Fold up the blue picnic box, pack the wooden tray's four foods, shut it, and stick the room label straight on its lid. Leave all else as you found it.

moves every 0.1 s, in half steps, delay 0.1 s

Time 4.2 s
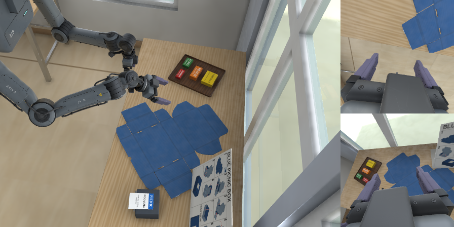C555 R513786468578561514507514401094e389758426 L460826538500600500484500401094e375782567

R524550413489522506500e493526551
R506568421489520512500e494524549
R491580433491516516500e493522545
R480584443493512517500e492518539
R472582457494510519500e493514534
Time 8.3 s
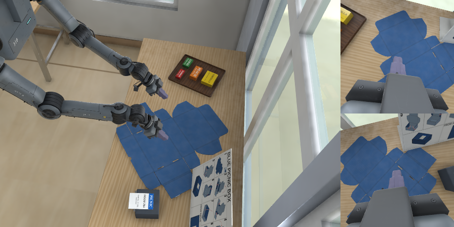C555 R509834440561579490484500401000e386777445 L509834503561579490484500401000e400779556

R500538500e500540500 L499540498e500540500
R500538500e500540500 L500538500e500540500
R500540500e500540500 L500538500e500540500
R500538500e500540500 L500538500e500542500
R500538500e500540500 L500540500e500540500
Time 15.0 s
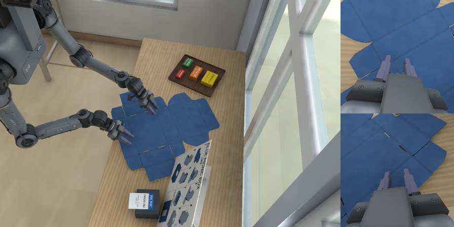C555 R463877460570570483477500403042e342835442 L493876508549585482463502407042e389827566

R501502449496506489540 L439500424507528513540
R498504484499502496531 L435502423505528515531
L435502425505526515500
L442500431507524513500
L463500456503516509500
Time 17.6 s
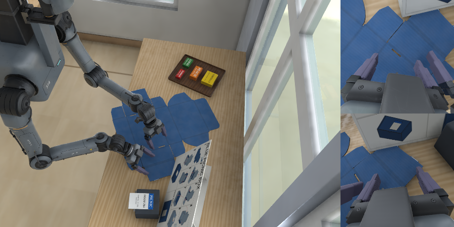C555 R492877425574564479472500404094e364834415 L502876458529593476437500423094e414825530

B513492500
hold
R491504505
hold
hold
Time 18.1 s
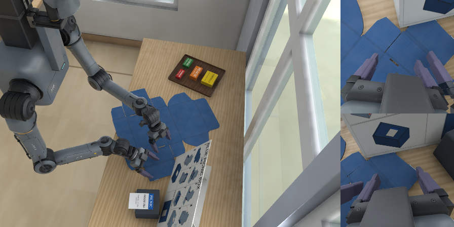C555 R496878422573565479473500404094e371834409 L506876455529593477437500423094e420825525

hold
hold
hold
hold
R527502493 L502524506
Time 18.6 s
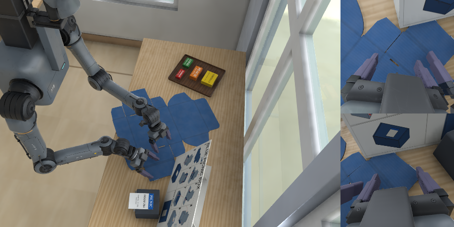C555 R496877421573564479473500404094e371834409 L506876455529593476437500423094e420825525

R553506488 L504546511
R563506486 L505544509
R560506485 L503530503
R558506484500498500500 L500518500
R556506484
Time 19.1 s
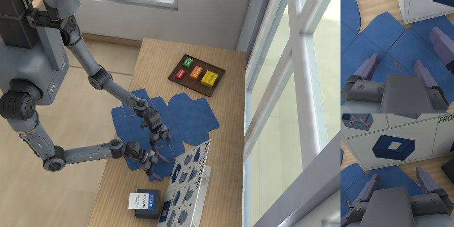C555 R510879418574564479473500404094e381833412 L507883456529593476436500423094e420825525

R545502488
R532500493 L498518501500498500500
R525500491
R524500489
R528500488500500500500
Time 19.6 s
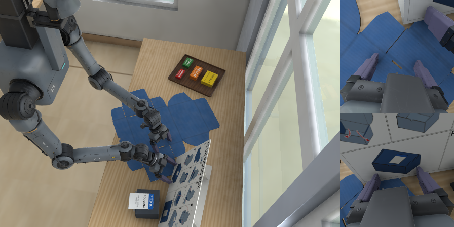C555 R521880416574565481475500403094e392831413 L508883456530592475437500422094e421825525

R531500485500500500500 L493518505
R529498481
R528498477
R530500477497506499500
R529500475497506499500
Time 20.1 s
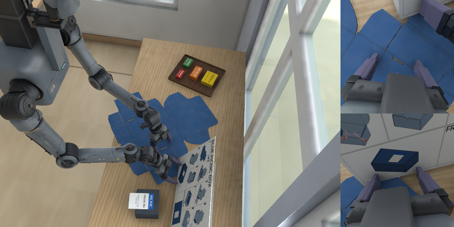C555 R528880415575565484478501402094e398828414 L508883455531592475437499422094e421825525

R520500478
hold
R505500483
hold
hold
hold
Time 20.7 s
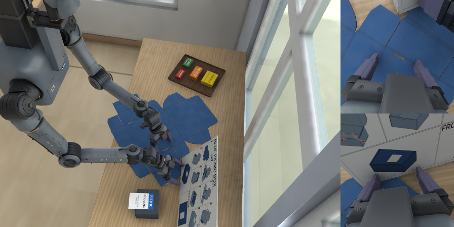C555 R530879414575565484478501402094e400827414 L508883456531592475437500423094e420825525

hold
hold
hold
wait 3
R489488498498490501460
R480468503498476501460
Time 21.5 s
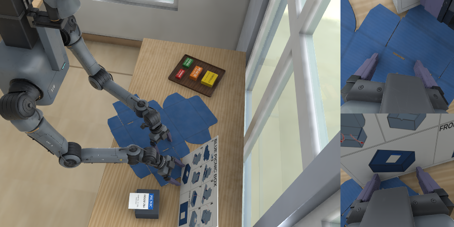C555 R530878413575564486481500402094e399828412 L508883456530592475437500423094e420825525

R495442504500480500460
R522418501500490500500
R538406499501496502460
R541406496501498502460
R541408496501500502460
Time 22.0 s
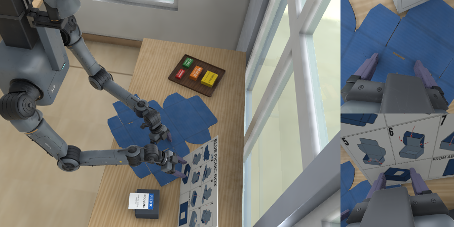C555 R534859413576565494491500400056e401826409 L508883456530592475437500423094e420825526

R541408496501500502460
R541406496500500500466
R539408497
R541408496
R541408496501500502500
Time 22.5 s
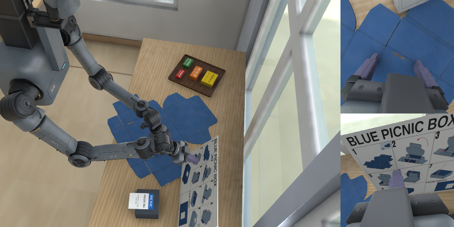C555 R546833412576565494491500400000e415818410 L508883456530592475437500423094e420825525

R544410497
R549420495
R557444495
R564474494
R568496495
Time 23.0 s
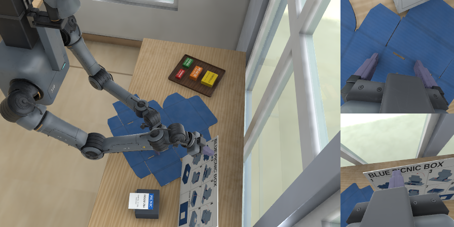C555 R561813410575565494491500400000e431803412 L508883456530592475437500422094e420825525

R564508494
R543524495
R520536497
R504528501
hold
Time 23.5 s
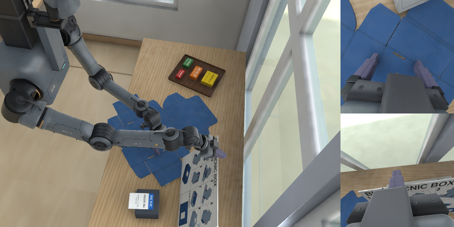C555 R574817409575565494491500400000e442786414 L508883456530592476437500422094e420825525

hold
R498504501
hold
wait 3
R497502503
R496504506
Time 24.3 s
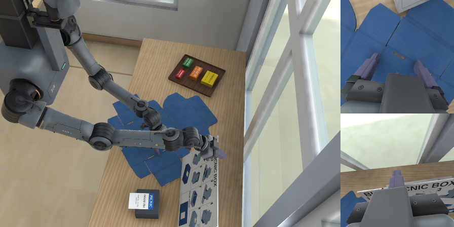C555 R574817409575565494491500400000e442786414 L508883456530592476437500422094e420825525

hold
hold
hold
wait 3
R494508500
R490514501
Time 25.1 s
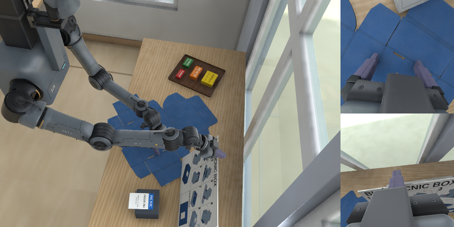C555 R573818410576565494491500400000e441787414 L508883456530592476437500422094e420825525

R488516502
R488514502
R476512504
R463506504
R455502505499500504500
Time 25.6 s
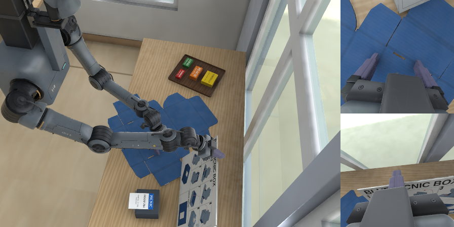C555 R570817410577564494491500400000e438794413 L508883456529592476437500423094e420825525

R455502505
R455502505
R455504505
R454504508
R458506506
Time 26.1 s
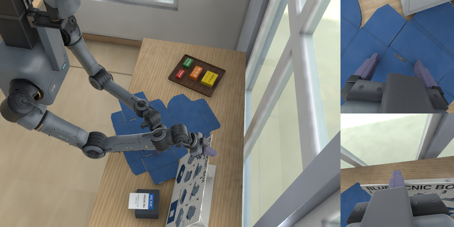C555 R562814410576564493491500400000e432801412 L508883456529593476437500423094e420825525

R470510504
hold
hold
hold
R488514502
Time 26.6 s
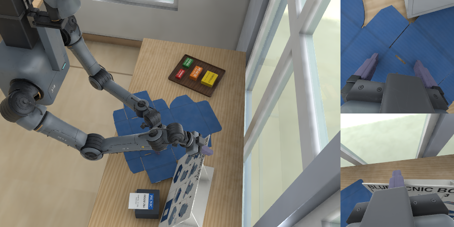C555 R558813411576564493491500400000e429805412 L508883456529592476437500423094e420825525

hold
hold
hold
hold
hold
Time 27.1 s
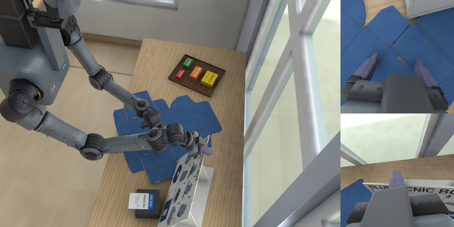C555 R558813411576564493491500400000e429805412 L508883456530592476437500423094e420825525

hold
hold
hold
hold
hold
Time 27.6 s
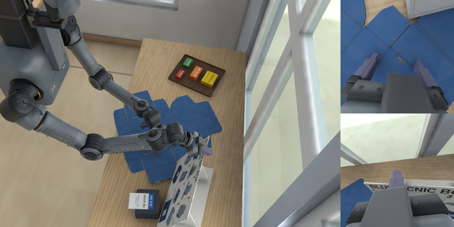C555 R558814411576565493491500400000e429805412 L508883456530592476437500423094e420825525

hold
hold
hold
hold
hold
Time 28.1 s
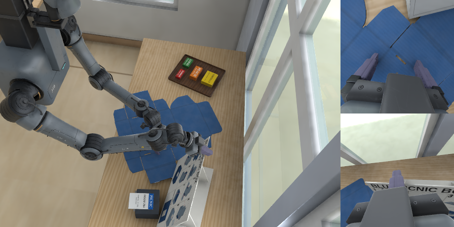C555 R558814411576565493491500400000e429805412 L508883456530592476437500423094e420825525

hold
hold
hold
hold
hold
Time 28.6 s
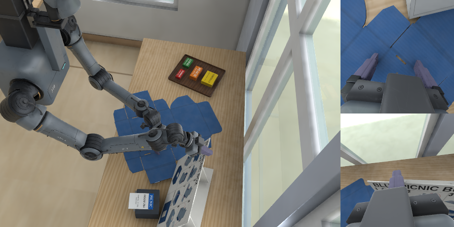C555 R558814411576565493491500400000e429805412 L508883456530592476437500423094e420825525

hold
hold
hold
hold
hold
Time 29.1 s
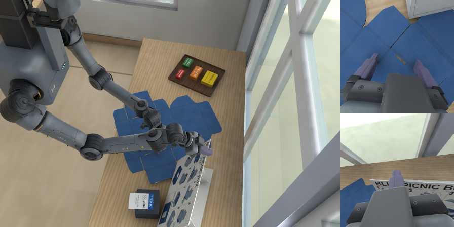C555 R558814411576565493491500400000e429805412 L508883456530592476437500423094e420825525

hold
hold
hold
hold
R496480501 L495494504
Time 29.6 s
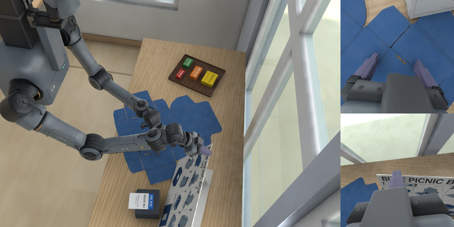C555 R557815411575565493491500400000e429806412 L508883456530592476437500423094e420825525

R492464503501502504500 L496470499501500502460
R499468509502506512500 L503448478496502495460
R510486516502512518500 L510440456492502490460
R514502521504516522500 L512442438489504487500
R511512519504516524500 L513444428486506484500
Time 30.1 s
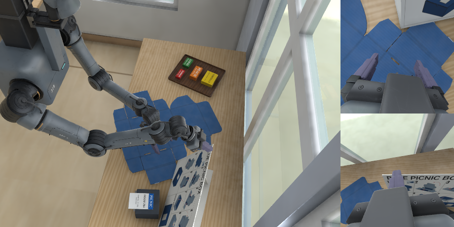C555 R557809414568573490485500401000e433800414 L508872450533590472436500423092e420825524

R509514520504514524500 L513446421485506482460
R509514518504514522500 L513450428486504484460
R506508511503510514500 L507468455490502491460
L501490485497502497460
L498502501499502498460
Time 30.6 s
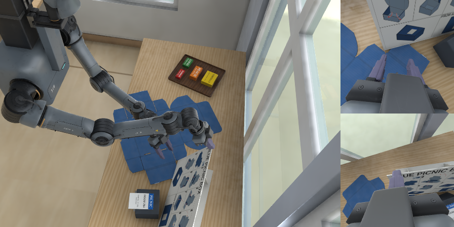C555 R560812418553584486473500404000e442786419 L511861434542582462433500426054e423821518

L501502502500500500460
L503500501500500500460
L502498499
hold
hold
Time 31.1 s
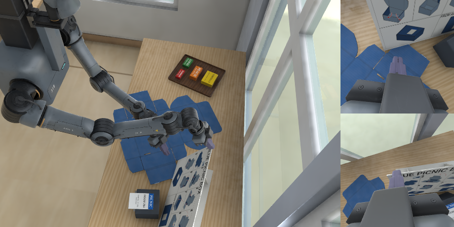C555 R560812418553584486474500404000e442786419 L511861434543582461433500426000e423821519

hold
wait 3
R502500499 L499500503
hold
hold
hold
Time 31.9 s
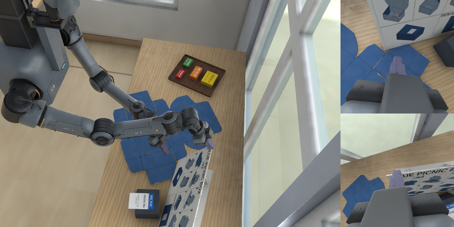C555 R560812418553584486474500404000e442786419 L511861434543582461433500426000e423822519

hold
hold
Le512496511
Le521494518
hold
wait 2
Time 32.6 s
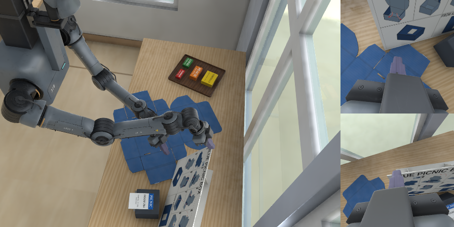C555 R560812418553584486474500404000e442786419 L511861434543582461433500426000e426821521

B500499500
B500491502
B500476506
B500461510
B500451512
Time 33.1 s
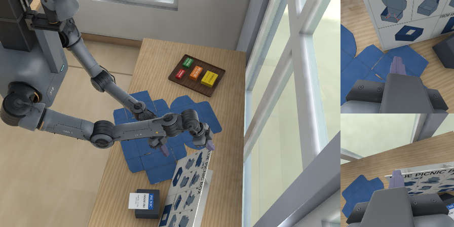C555 R559812412553584487475500403000e442785411 L510861428543582462434500425000e424821513

B500449513
B500454512
B500465509
B500480505
hold
